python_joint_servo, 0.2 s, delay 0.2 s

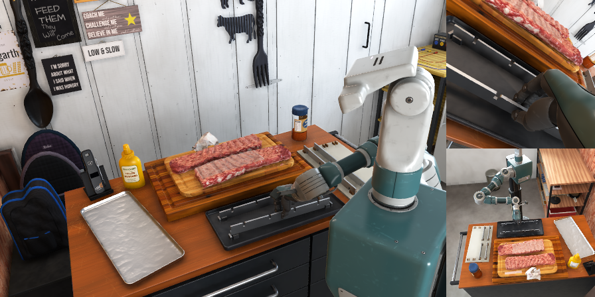R joints 63 71 -88 136 -155 84 -77, 439 -233 35, 12 2 -99, 87 -48 9, 0, tips 14 39 125, 25 53 126, 5 53 126, -10 43 56, -22 42 51. Torso joints 774. Base. Camera -113 578 826, 61 -63 -48, -74 -67 -8
arm.servo_j([1.108, 1.236, -1.529, 2.378, -2.712, 1.462, -1.341])
arm.gripper.move(0.000)
arm.move_thumb(0.014, 0.039, 0.125)
arm.move_index(0.025, 0.053, 0.126)
arm.move_middle(0.005, 0.053, 0.126)
arm.move_ring(-0.010, 0.043, 0.056)
arm.move_little(-0.022, 0.042, 0.051)
torso.move(0.774)
base.move(0.000, 0.000, 0.000)

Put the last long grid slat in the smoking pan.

arm.servo_j([1.106, 1.242, -1.527, 2.385, -2.712, 1.465, -1.343])
arm.gripper.move(0.001)
arm.move_thumb(0.017, 0.058, 0.118)
arm.move_index(0.022, 0.043, 0.122)
arm.move_middle(0.005, 0.043, 0.121)
arm.move_little(-0.021, 0.041, 0.051)
